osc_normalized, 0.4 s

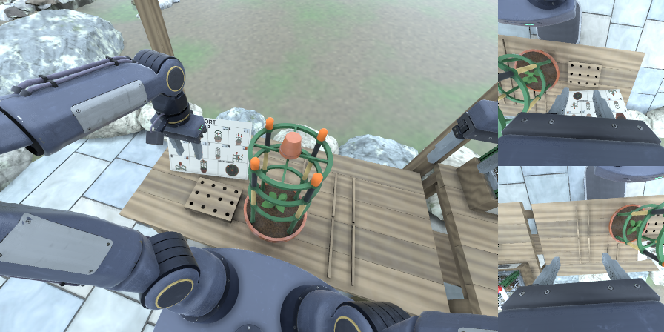R 392 -318 578, 0 0 -100, 0 100 0, 81. L 330 272 479, 0 0 -100, 0 100 0, 46. Base. Camera 42 20 900, 56 16 -81, 28 -96 0

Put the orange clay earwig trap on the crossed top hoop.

done
